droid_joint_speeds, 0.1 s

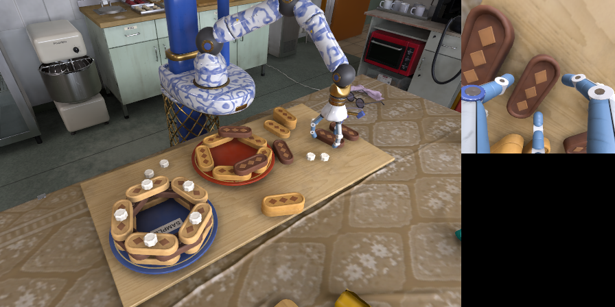R joints -49 58 -39 85 42 52 80, 547 217 35, 0 -1 -100, 12 -99 1, 86, tips 0 -51 147, 44 25 147, -44 25 146. Torso joints 512. Base. Camera 1100 -638 706, -64 45 -62, 58 81 -1

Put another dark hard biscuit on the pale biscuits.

[0.01, 0.03, 0.01, -0.02, 0.01, -0.01, 0.00, 0.39, 0.000, 0.000, 0.000, 0.000, 0.000, 0.000, 0.000, 0.000, 0.000, 0.000, 0.000, 0.000, 0.00]
